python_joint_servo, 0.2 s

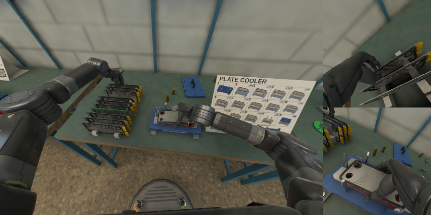R joints 49 45 -62 125 26 -75 82, 456 -105 53, 12 31 -94, 99 -11 9, 83, tips 18 -9 123, 23 95 127, 2 83 126, -13 82 123, -28 96 106. L joints 86 28 -87 47 79 -50 12, 711 252 83, 0 0 -100, -99 16 0, 13, tips 15 -33 124, 24 -61 126, 6 -61 125, -10 -40 66, -21 -39 60. Torso joints 300. Base. Head -3 46. Camera 91 -3 539, 67 -3 -75, -5 -100 0
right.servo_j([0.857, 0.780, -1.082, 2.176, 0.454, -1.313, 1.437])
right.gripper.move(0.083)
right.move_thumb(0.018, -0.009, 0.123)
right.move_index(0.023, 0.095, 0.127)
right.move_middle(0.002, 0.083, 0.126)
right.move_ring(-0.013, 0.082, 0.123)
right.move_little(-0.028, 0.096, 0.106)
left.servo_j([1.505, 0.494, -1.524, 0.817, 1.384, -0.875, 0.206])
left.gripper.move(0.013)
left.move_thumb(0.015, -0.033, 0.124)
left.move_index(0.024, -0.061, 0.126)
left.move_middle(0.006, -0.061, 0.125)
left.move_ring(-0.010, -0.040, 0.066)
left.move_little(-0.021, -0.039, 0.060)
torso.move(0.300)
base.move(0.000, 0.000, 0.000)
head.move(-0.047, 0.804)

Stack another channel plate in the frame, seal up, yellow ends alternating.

right.servo_j([0.857, 0.781, -1.082, 2.175, 0.458, -1.312, 1.437])
right.gripper.move(0.069)
right.move_little(-0.027, 0.096, 0.106)
left.servo_j([1.506, 0.494, -1.525, 0.818, 1.383, -0.876, 0.207])
left.gripper.move(0.003)
left.move_thumb(0.015, -0.038, 0.124)
left.move_index(0.024, -0.055, 0.126)
left.move_middle(0.006, -0.056, 0.125)
left.move_little(-0.021, -0.039, 0.059)
